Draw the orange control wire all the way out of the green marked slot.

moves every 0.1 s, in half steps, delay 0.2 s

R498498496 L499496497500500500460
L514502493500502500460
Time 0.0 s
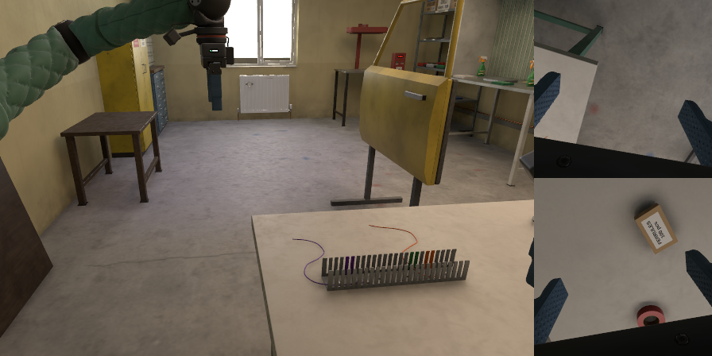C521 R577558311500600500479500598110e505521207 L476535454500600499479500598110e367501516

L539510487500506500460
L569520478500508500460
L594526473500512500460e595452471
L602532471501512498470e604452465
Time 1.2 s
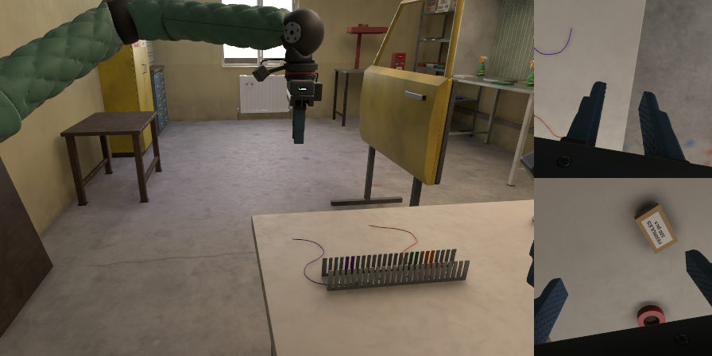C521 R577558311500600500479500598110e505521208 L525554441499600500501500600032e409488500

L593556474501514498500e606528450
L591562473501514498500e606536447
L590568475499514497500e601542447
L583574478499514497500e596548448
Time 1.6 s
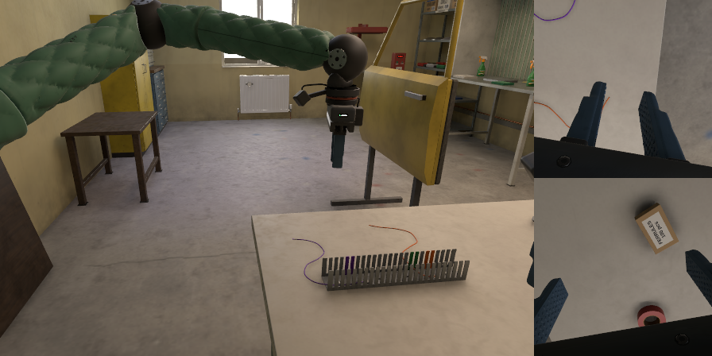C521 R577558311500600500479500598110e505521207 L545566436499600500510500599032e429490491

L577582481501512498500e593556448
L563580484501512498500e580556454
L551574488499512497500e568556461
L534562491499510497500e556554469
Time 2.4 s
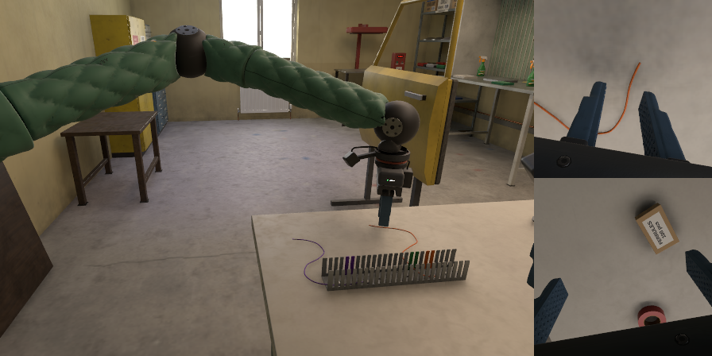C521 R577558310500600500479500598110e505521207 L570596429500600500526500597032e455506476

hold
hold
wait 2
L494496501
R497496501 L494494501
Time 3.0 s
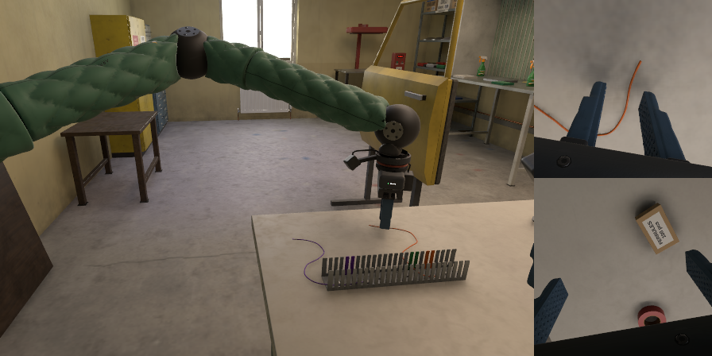C521 R577558310500600500479500598110e505521207 L570597429500600500526500596032e456507476

hold
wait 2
L499498502
L498500503
L498502506
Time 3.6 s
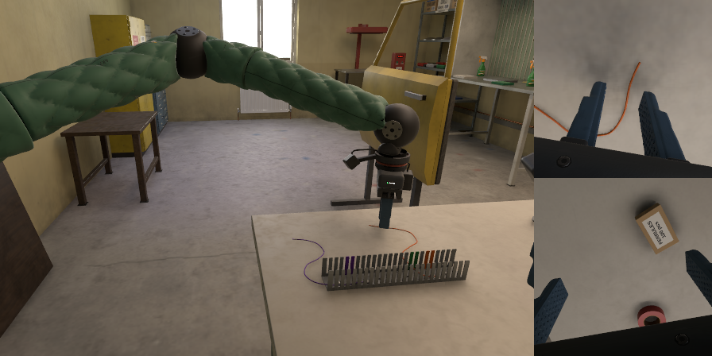C521 R577558310500600500479500598110e505521207 L570596429500600500526499596032e456506476

L498504506
L497504505
L496506502
L497508501
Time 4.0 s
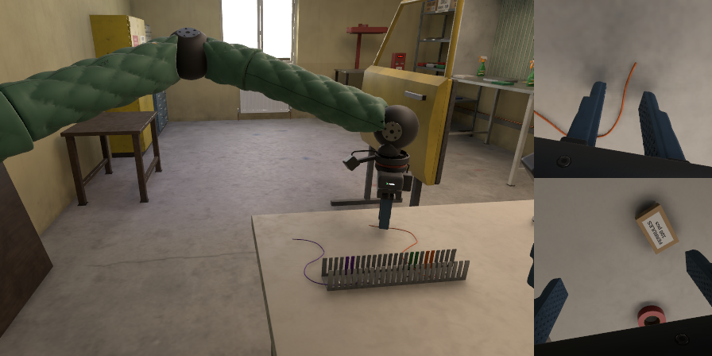C521 R577558310500600500479500598110e505521207 L570598430500600500526500596032e456507476

L498510499
L497508501
L497508501
L497496501
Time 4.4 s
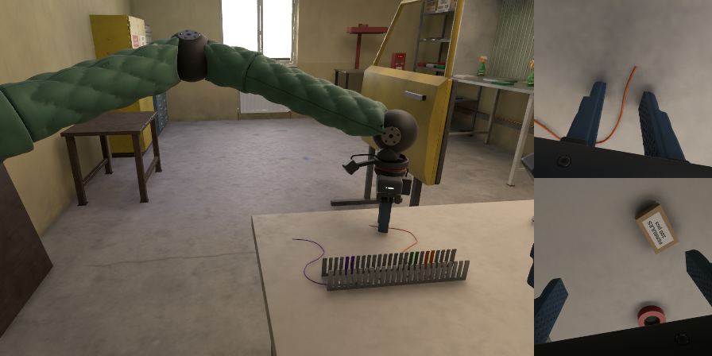C521 R577558310500600500479500598110e505521207 L570600430500600500526500596032e456508477

hold
hold
hold
hold
hold
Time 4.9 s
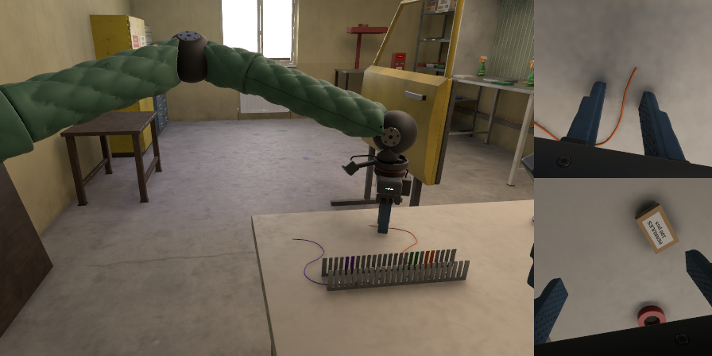C521 R577558310500600500479500598110e505521207 L570600430500600500526500596032e456509477

L497498501500500500468
L499498502
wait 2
L497496501
L497482498500498500500
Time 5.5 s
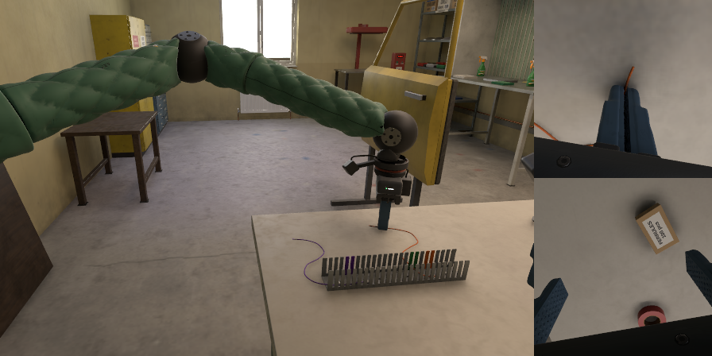C521 R577558310500600500479500598110e505521207 L570600430500600500526500596000e456509477

L495460492500494500500
L494430487500490500500e508480484
L493406478500486500500e506468480
L489394469500484500500e504458476
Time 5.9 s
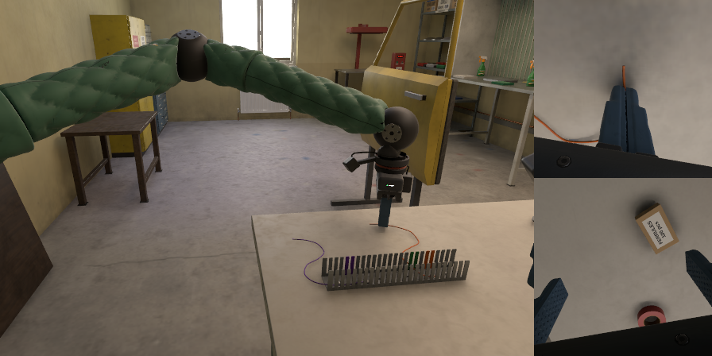C521 R577559311500600500479500598110e505521207 L570597430500600500524500597000e455507477

L486394462500482500500e505460474
L483400456500482500500e509462472
L483402449500482500500e509462468
L481410440499484502500e511464464
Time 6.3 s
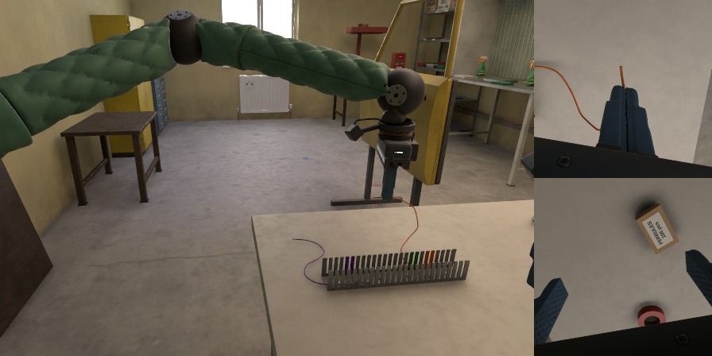C521 R577558310500600500479500598110e505521207 L568577424500600500513500599000e453497475

L479416434499484502500e514468464
L475422424500484500500e516466460
L474430419500484500500e516466458
L475442422498484499500e518472457
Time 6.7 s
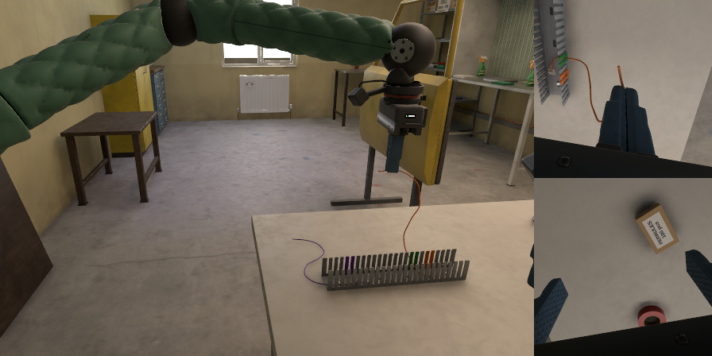C521 R577558310500600500479500598110e505521207 L564556410500600500499500600000e451484468

L478456431498486499500e518480461
L483474453
L491486480500496500500
hold
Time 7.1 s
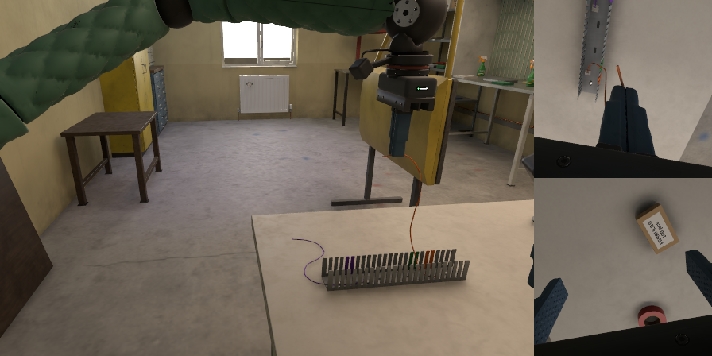C521 R577558310500600500479500598110e505521207 L560546396500600500490500599000e451478463

hold
hold
hold
L472500484
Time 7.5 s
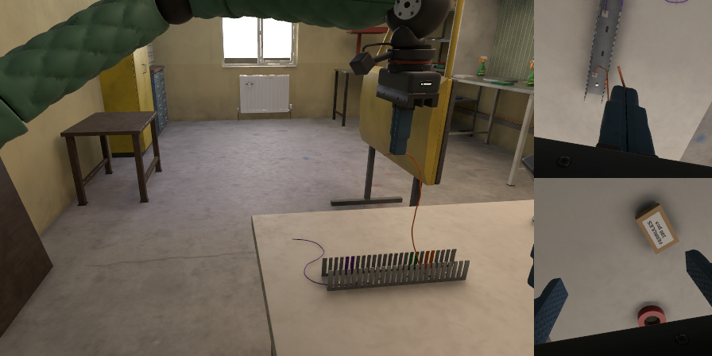C521 R577558310500600500479500598110e505521207 L559545393500600500488500599000e452477462

L444504466
L422514454e491494506
L413526453e490494508
L410540456499502502500e492502512
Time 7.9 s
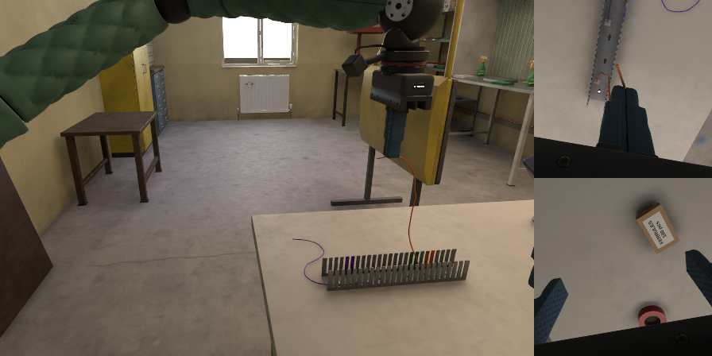C521 R577559310500600500479500598110e505521207 L552546388500600500488500599000e449475464

L411552464e496512514
L420564472e500518514
L423574479e505522515
L430582486e509528515
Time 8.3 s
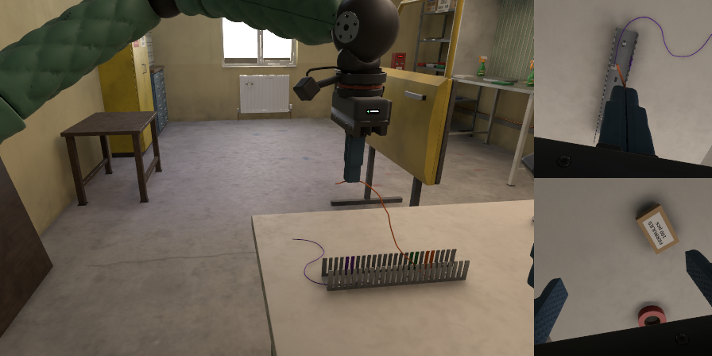C521 R577558310500600500479500598110e505521207 L536554380500600500489500599000e445474466

L441586492e514534511
L448594495e521540509
L459598497e527542506
L471592498e531540501
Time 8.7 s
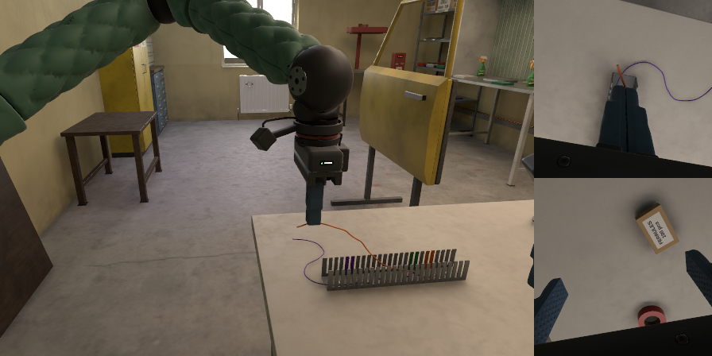C521 R577558310500600500479500598110e505521207 L522571377500600500489500599000e445477470

L479582499
L488564500
L493550500
L494534501
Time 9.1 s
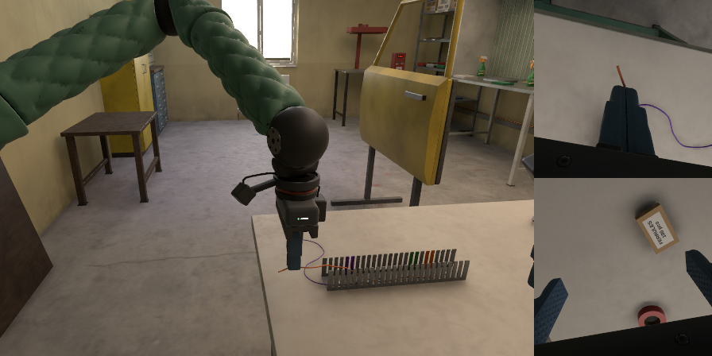C521 R577559310500600500479500598110e505521207 L516590376499600500489500599000e449483471

L496520502
L497506501
hold
hold
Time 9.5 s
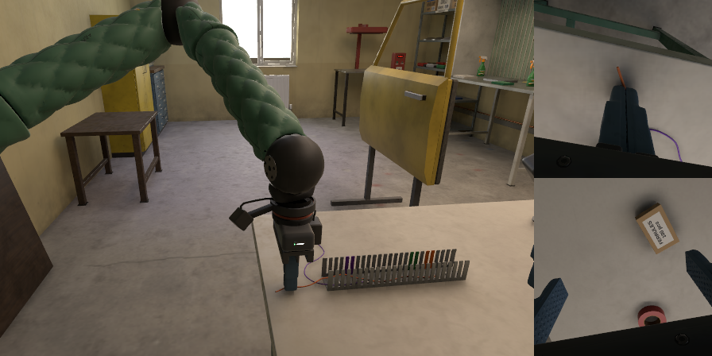C521 R577558310500600500479500598110e505521207 L515599376499600500489500599000e451488471

hold
L499498502498500499532
hold
hold
hold
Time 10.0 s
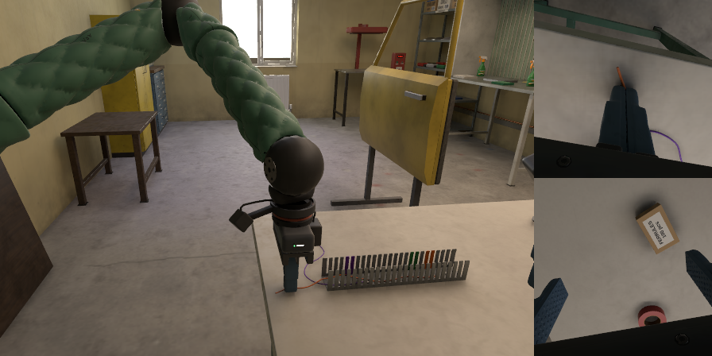C521 R577558310500600500479500598110e505521207 L515599376500600499489501599000e451488471

hold
hold
L499484502e505498492
L501460503
L506432502
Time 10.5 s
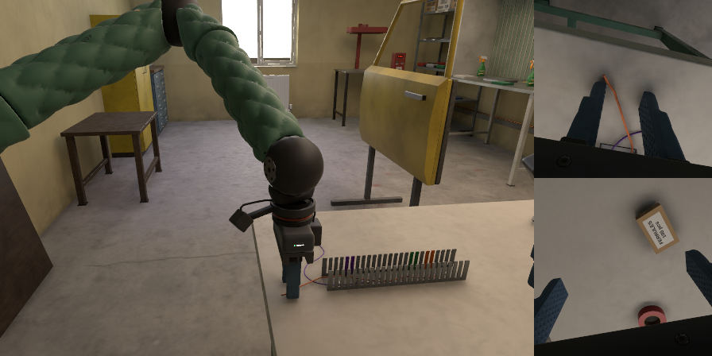C521 R577558310500600500479500598110e505521207 L515599376500600499489501599032e451488471

L511410502e488476497
L517402504e488472492
L521410504e494478491
L517440504
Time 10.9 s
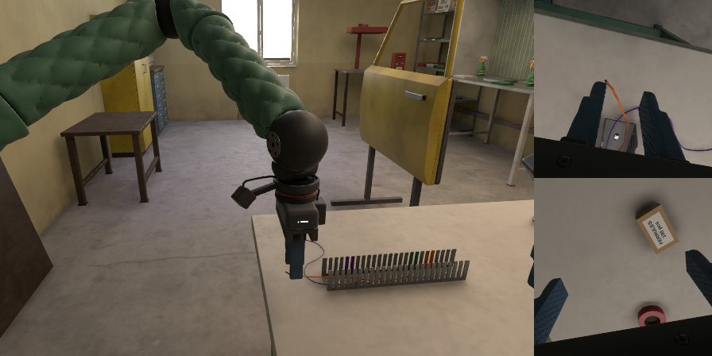C521 R577558310500600500479500598110e505521207 L517587376500600499489501599032e448483471

L509470504
hold
hold
hold
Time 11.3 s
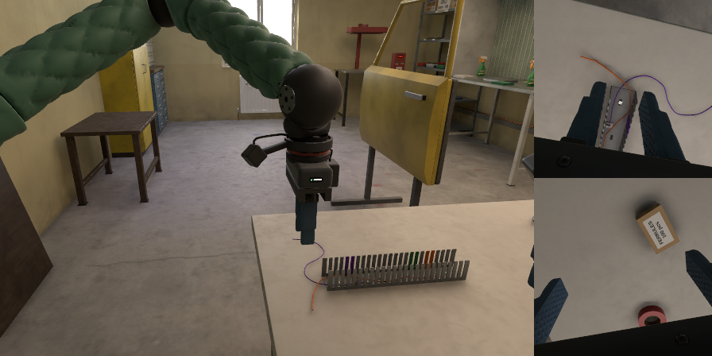C521 R577558310500600500479500598110e505521207 L520574377500600499489501599032e445478471

hold
hold
hold
hold
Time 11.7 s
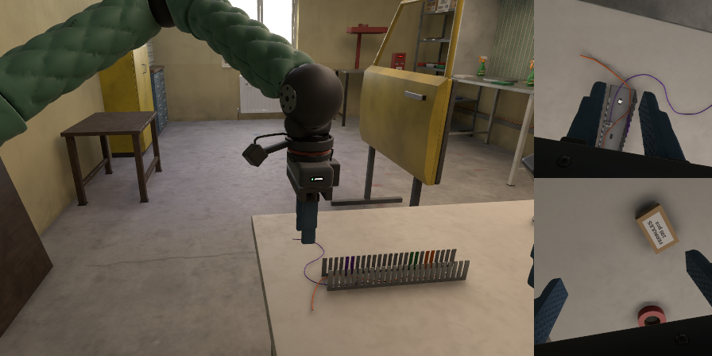C521 R577558310500600500479500598110e505521207 L520574377500600499489501599032e445478471

hold
hold
hold
hold
